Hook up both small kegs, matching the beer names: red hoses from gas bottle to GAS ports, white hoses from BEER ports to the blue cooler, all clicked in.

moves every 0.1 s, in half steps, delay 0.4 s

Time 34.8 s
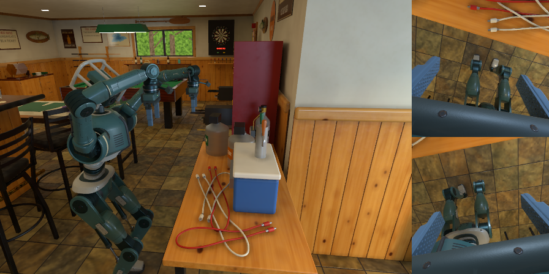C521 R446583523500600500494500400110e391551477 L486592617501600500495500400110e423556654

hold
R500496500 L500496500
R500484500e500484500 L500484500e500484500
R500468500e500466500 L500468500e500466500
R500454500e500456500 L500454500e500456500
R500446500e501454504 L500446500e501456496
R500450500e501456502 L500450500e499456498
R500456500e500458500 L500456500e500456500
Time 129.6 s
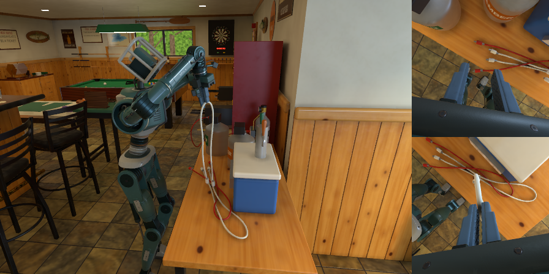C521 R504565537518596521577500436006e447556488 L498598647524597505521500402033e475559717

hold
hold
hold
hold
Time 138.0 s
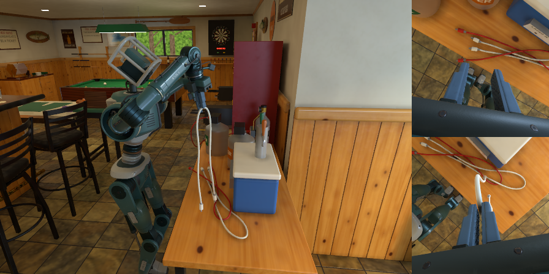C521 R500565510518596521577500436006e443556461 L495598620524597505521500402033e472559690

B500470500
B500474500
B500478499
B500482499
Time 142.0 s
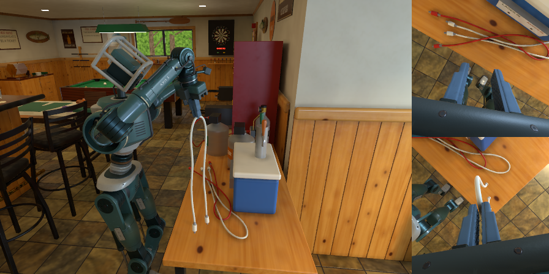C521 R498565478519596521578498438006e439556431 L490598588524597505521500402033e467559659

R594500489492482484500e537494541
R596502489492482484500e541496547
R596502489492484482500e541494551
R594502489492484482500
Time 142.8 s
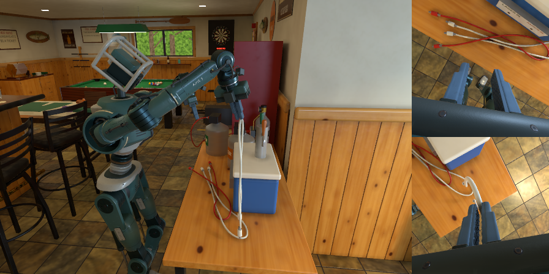C521 R538567473532593516589476462006e457554448 L490598589524597505521500402033e467559659

R472540500500500500500
R454540505502500506500
R436540509504498510500e463522439
R420542509504498514500e457522439
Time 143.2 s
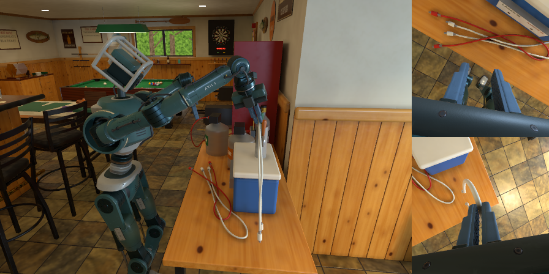C521 R552571472539591517590467473006e464555457 L490598589524597505521500402033e467559659

R410546509504500516500e457524443
R412550511506500518500e457528449
R418554511506500516500e459528455
R420558511504500516500e457526459
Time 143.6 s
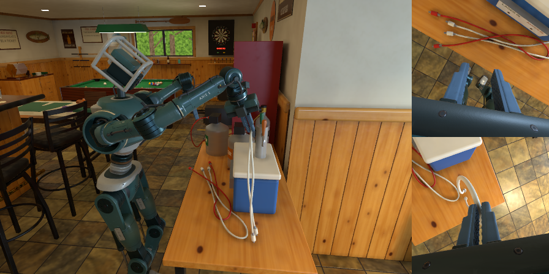C521 R544579473537591518591469473006e458561444 L490598589524597505521500402033e467559659

R422562511504500516500e463532465
R426564511504498516500e464528469
R430568511504498514500
R432568511504500514500
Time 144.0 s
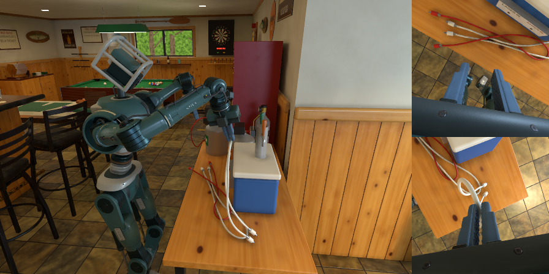C521 R526589475527594521594479472006e448567433 L490598589524597505521500402033e467559659

R434568511504500512500
R436570511504500510500
R436572509502500510500
R440574509502500508500
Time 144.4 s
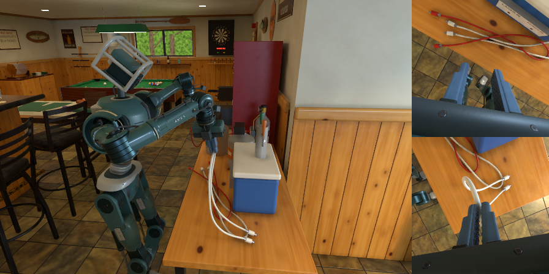C521 R511601477519595523595488472006e440573426 L490598589524597505521500402033e467559659

R444576509
R446578509500500502500
R448578509500500502500
R450580509
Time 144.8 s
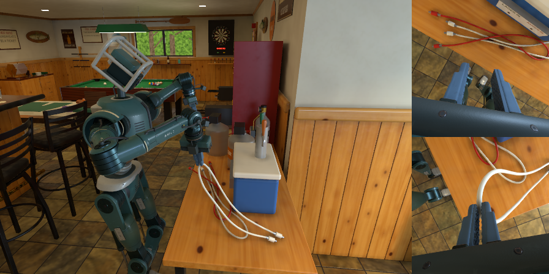C521 R496618480511596526596497471006e432579421 L490598589524597505521500402033e467559659

R452580507e468512490
R454580507
R456580507
R458584509
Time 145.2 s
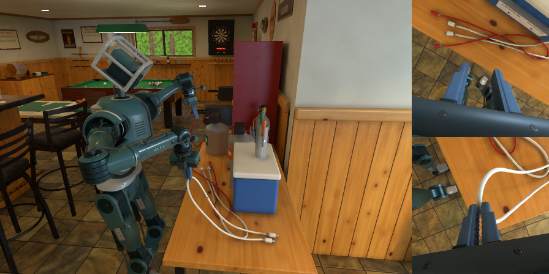C521 R484634482508596526596499471006e424585418 L490598589524597505521500402033e467559659

R464580509
R470576506
R474576506
R476578506
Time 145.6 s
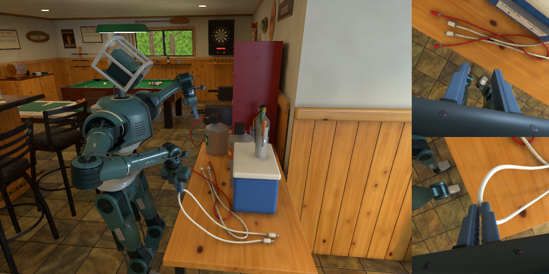C521 R474651484508596526596500471005e417588416 L490598589524597505521500402033e467559659

R480578506
R480576506
R480576506
R480578506
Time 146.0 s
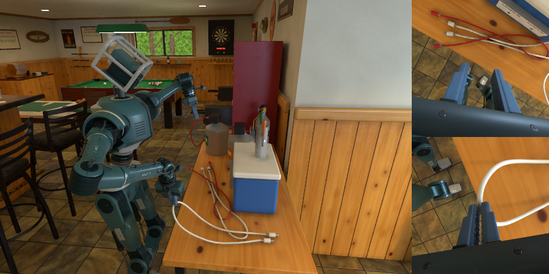C521 R467668485508596526596500472005e416593416 L490598589524597505521500402033e467559659

R480578506500502500500e520532514
R482572506e518528512
R488544504
hold
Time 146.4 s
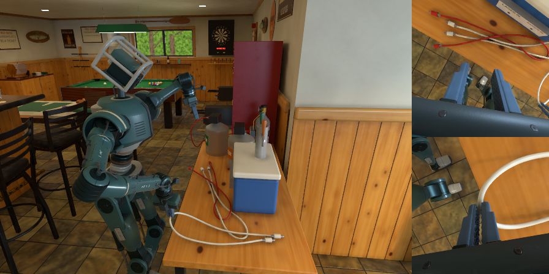C521 R462685487508596526596500472005e419599417 L490598589524597505521500402033e467559659

R500500500
hold
hold
R506454498500500500533 L510514490500502496500
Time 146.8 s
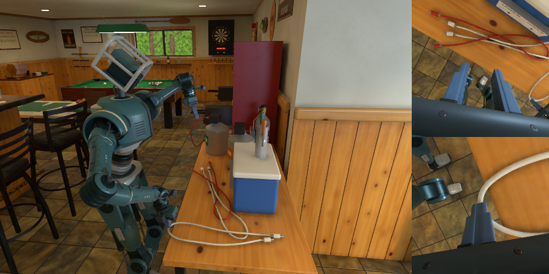C521 R459699488508596526596500471000e422605420 L490598588524597505521500402033e467559659

R516410496502502500500 L520528478502504492500
R538392491504506500500 L526534474502504492500
R560396487504510498500 L526532472502504490500
R574396485506510498500 L526532474502504490500
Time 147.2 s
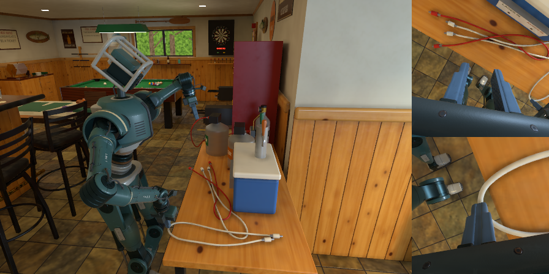C521 R459699488508596526596500471000e422605420 L490598589524597505521500402033e467559659

R578396485506510498500 L526532474502504490500
R578396485506512498500 L526532474502504490500
R578398485506512498500 L526532472500504490500
R578398483506510498500e528468506 L526532474500504490500
